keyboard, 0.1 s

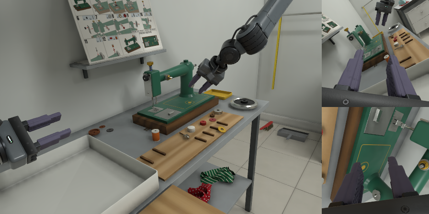R 126 274 899, -52 71 48, -79 -61 5, 40. L -260 223 491, 68 0 74, 53 69 -49, 38. Base. Camera 449, -3 36 93, 100 7 0

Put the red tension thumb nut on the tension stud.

R> d4 f6 s3 k2 q1 l3
